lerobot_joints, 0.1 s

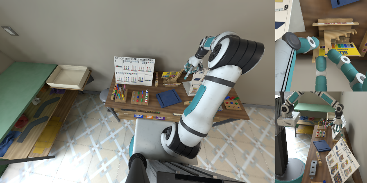R joints 19 35 84 0 61 -62, 633 -200 291, -1 0 -100, 73 68 -1, 22, tips 0 -19 147, 113 -37 129, 11 15 146, -11 15 146, -113 -37 129. Torso joints 752. Base. Camera 10 193 902, 51 5 -86, 10 -99 0
{"j1.pos": 19.2, "j2.pos": 35.0, "j3.pos": 84.0, "j4.pos": -0.3, "j5.pos": 61.3, "j6.pos": -61.9, "grip.pos": 14, "thumb_x.pos": 0.0, "thumb_y.pos": -19.0, "thumb_z.pos": 146.6, "index_x.pos": 112.9, "index_y.pos": -37.0, "index_z.pos": 128.7, "middle_x.pos": 11.0, "middle_y.pos": 15.1, "middle_z.pos": 146.4, "ring_x.pos": -11.0, "ring_y.pos": 15.1, "ring_z.pos": 146.4, "little_x.pos": -112.9, "little_y.pos": -37.0, "little_z.pos": 128.8, "t1.pos": 751.8, "forward.pos": 0.0, "left.pos": 0.0, "turn_left.pos": 0.0}

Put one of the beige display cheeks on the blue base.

{"j1.pos": 17.9, "j2.pos": 42.7, "j3.pos": 69.3, "j4.pos": 0.0, "j5.pos": 67.9, "j6.pos": -45.1, "grip.pos": 14, "thumb_x.pos": 0.0, "thumb_y.pos": -18.8, "thumb_z.pos": 147.0, "index_x.pos": 113.0, "index_y.pos": -37.1, "index_z.pos": 128.7, "middle_x.pos": 11.0, "middle_y.pos": 15.6, "middle_z.pos": 147.1, "ring_x.pos": -11.0, "ring_y.pos": 15.6, "ring_z.pos": 147.1, "little_x.pos": -113.0, "little_y.pos": -37.1, "little_z.pos": 128.7, "t1.pos": 751.8, "forward.pos": 0.1, "left.pos": 0.1, "turn_left.pos": 0.0}
